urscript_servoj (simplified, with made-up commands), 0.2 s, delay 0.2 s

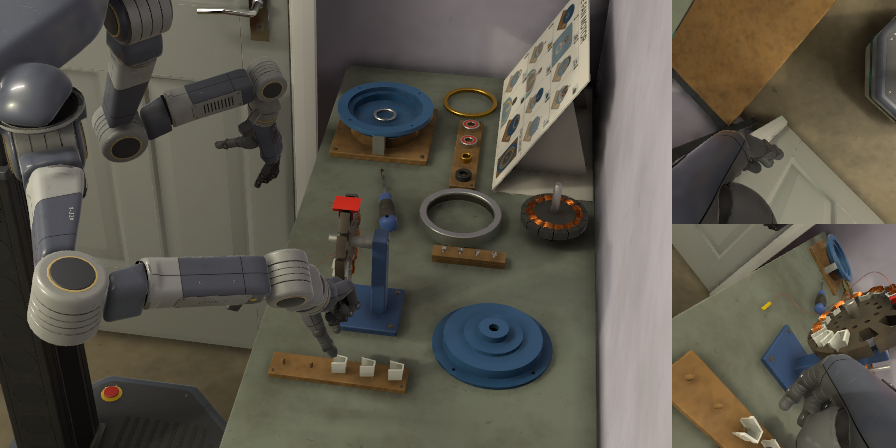R joints 61 82 -104 89 114 -48 -85, 498 -206 880, 32 -2 -95, -6 100 -4, 23, tips 15 20 124, 15 74 126, 7 43 74, -10 40 66, -21 39 59. L joints -41 -16 75 102 4 -100 -40, 189 422 743, -71 19 -68, -69 1 73, 96, tips 15 12 123, 21 -106 124, 4 -106 125, -12 -107 122, -28 -104 102. Torso joints 577. Base. Camera 719 -1451 2082, -14 78 -61, 99 17 0
right: servoj([1.0600, 1.4248, -1.8227, 1.5523, 1.9832, -0.8394, -1.4895])
right: rq_move(193)
right: set_thumb([0.015, 0.020, 0.124])
right: set_index([0.015, 0.074, 0.126])
right: set_middle([0.007, 0.043, 0.074])
right: set_ring([-0.010, 0.040, 0.066])
right: set_little([-0.021, 0.039, 0.059])
left: servoj([-0.7224, -0.2823, 1.3008, 1.7804, 0.0658, -1.7528, -0.6953])
left: rq_move(0)
left: set_thumb([0.015, 0.012, 0.123])
left: set_index([0.021, -0.106, 0.124])
left: set_middle([0.004, -0.106, 0.125])
left: set_ring([-0.012, -0.107, 0.122])
left: set_little([-0.028, -0.104, 0.102])
set_torso([0.577])
set_base([0.000, 0.000, 0.0000])

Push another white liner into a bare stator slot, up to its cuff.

right: servoj([1.0349, 1.3644, -1.8290, 1.4575, 2.0480, -0.8566, -1.5174])
right: rq_move(192)
right: set_ring([-0.010, 0.041, 0.066])
left: servoj([-0.7231, -0.2826, 1.3030, 1.7838, 0.0663, -1.7563, -0.6965])
set_torso([0.576])
